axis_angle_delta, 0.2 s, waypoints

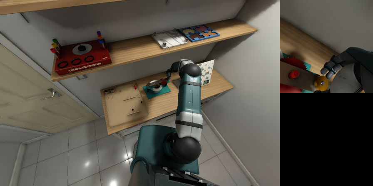R 744 -13 175, -18 -12 -98, 97 14 -19, 37, tips 15 21 124, 24 73 125, 7 73 125. Base. Head 10 58. Camera 8 185 963, 52 9 -85, 17 -99 0

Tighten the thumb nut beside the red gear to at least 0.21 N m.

position: 0.0 0.0 0.1; rotation: -0.44 -0.10 0.89 9.0; gripper: 3.7; thumb: 0.0 0.0 0.0; index: 0.0 0.0 0.0; middle: -0.1 0.0 0.0
base: 0.0 0.0 0.0
head: 0.1 0.0
